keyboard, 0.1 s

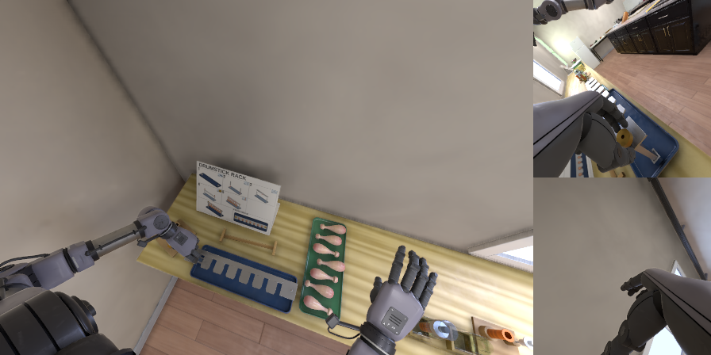R 296 524 79, 53 45 71, 25 -89 38, 96, tips 15 -12 123, 26 105 124, 5 106 125, -16 106 122, -40 102 103. L -306 846 183, -1 100 -1, -84 0 54, 33, tips 15 -22 124, 23 -70 126, 5 -70 125, -12 -42 60, -27 -39 54. Base. Camera 1043, 0 84 54, 100 0 0

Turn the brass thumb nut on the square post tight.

L> f1 q11 x1 ring 0 0 2
